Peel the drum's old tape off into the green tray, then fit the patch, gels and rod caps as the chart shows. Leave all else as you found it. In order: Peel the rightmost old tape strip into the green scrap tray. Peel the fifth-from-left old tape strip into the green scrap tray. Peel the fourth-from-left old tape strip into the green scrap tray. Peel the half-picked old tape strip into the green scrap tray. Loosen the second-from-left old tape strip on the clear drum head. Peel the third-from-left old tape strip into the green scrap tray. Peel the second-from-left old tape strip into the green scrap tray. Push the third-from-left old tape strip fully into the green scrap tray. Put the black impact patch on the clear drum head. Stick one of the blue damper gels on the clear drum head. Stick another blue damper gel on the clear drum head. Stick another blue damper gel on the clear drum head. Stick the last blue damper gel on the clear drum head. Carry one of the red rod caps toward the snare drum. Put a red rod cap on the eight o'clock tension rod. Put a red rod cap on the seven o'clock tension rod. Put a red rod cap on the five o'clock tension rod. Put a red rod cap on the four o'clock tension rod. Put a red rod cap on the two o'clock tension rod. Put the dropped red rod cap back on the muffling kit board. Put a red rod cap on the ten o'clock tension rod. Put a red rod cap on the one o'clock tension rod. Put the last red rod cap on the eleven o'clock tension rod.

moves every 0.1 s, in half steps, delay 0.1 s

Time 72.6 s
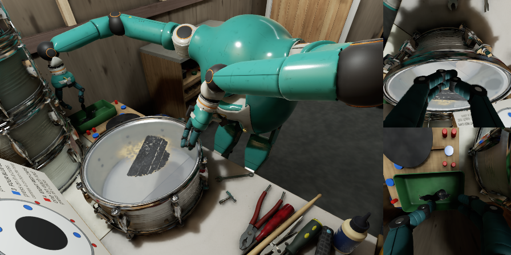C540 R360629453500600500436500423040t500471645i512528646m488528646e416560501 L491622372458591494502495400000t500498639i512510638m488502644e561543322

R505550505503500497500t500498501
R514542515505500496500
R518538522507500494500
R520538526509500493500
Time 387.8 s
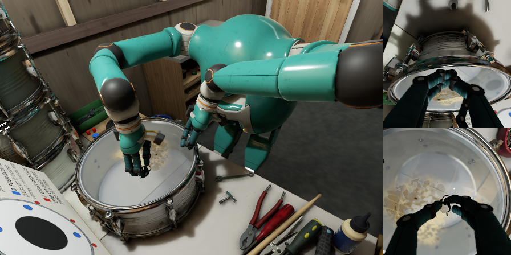C540 R460620350500600500481500402015t500482645i512514647m488515646e430567419 L491622372458591495501495400000t500495640i512509638m488499646e561544322

Rt500504500i500495500m500495500
Rt500504500i500495500m500495500
Rt500504500i500495500m500495500
Rt500505500i500494500m500495500
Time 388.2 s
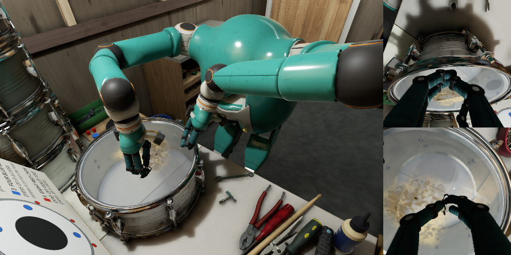C540 R460620350500600500481500402006t500486645i512509647m488510647e430567419 L491622372458591495501495400000t500495640i512509638m488499646e561544322

Rt500505500i500494499m500495500
Rt500505500i500493499m500495500
Rt500505500i500494499m500495500
Rt500506500m500495500
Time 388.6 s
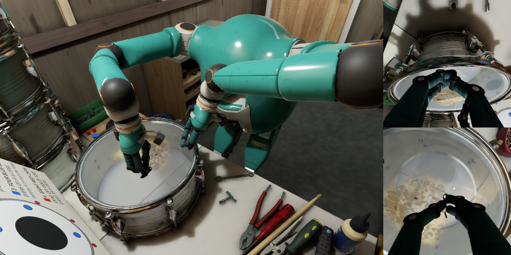C540 R460620350500600500481500402000t500490646i512505648m488504647e430567419 L491622372458591495501495400000t500495640i512509638m488499646e561544322

Rt500506500
Rt500507499
Rt500508496i500491496m500493497
Rt500519489i500482491m500485492
Rt500528481i500475486m500477486
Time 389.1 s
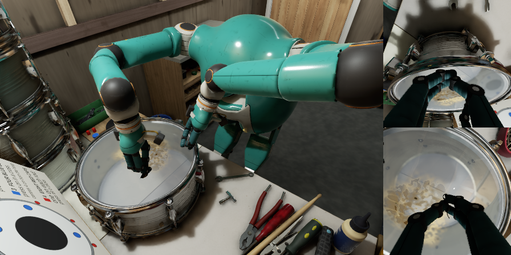C540 R460619350500600500481500402000t500494647i512504648m488502648e430567419 L491622372458591495501495400000t500495640i512509638m488499646e561544322

Rt500530479i500473484m500477485
Rt500528481
Rm500479487
Rt500523484i500480488
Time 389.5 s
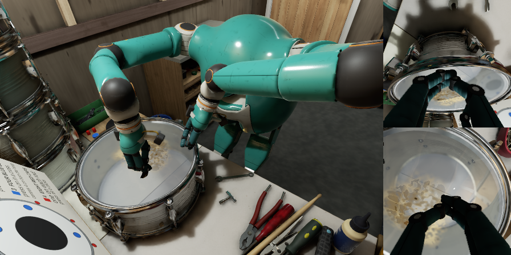C540 R460620350501600500481500402000t500500643i512497645m488496644e430567419 L491622372458591495501495400000t500495640i512509638m488499646e561544322

hold
Rm500482489
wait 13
R498498492
R497492488498500501500
R496486487496500501500
R494486487496500501500
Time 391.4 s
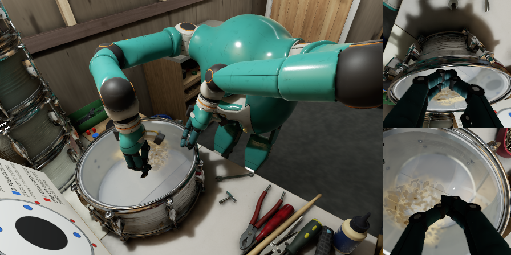C540 R460619349500600499481499402000t500500643i512497645m488496644e431566419 L491622372458591495501495400000t500495640i512509638m488499646e561544322

R494488487496500501500
R496488487496500501500
R496486487494500502500
R496484487494500502500
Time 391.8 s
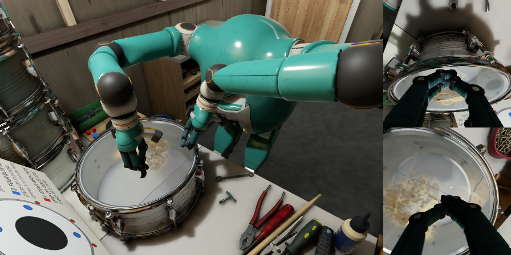C540 R460615347499600496481496402000t500501643i512497645m488496644e431565418 L491622372458591495501495400000t500495640i512509638m488499646e561544322

R494482487492500500500
R494480487492500500500
R495478489492500502500
R493478489490500503500e496482507
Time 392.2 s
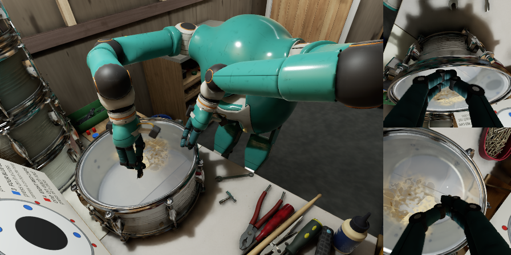C540 R459611344498599490481490402000t500501643i512497645m488496644e431563419 L491622372458591495501495400000t500495640i512509638m488499646e561544322

R490474494492500502500e493480512
R487470499494500500500e492480515
R489466505494500500500e490484515
R486462508494500502500
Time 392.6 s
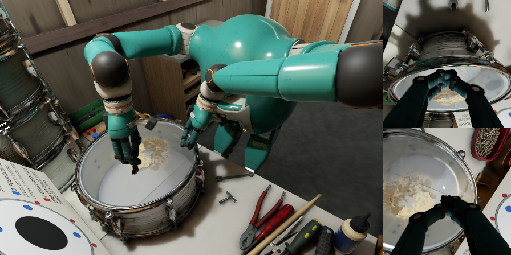C540 R457605343497599484482484403000t500501643i512497645m488496644e430559421 L491622372458591495501495400000t500495640i512509638m488499646e561544322

R484468511496500501500
R486470508496500501500
R492484502 L503532495
R498496499
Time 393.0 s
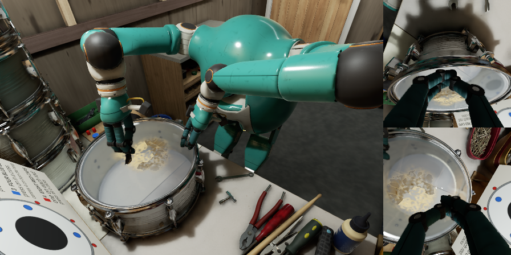C540 R455597346496598480482479404000t500501643i512497645m488496644e427556425 L491622372458591495501495400000t500495640i512509638m488499646e561544322

hold
hold
R489504513502502499500 L503514497
R480504532504506499500 L507490494
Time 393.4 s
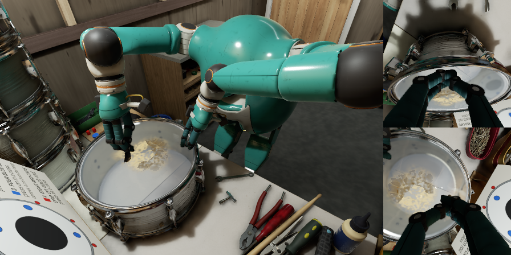C540 R454596346496598480482479404000t500501643i512497645m488496644e427555425 L491622372458591495501495400000t500496640i512509638m488499646e561544322

R470502556504510499500 L517456485
R462502579506512498500 L531424471t500508504i500490505e580458505
R452504598508516498500 L559426444500500500500e624466505
R447506608510518497500 L581448418
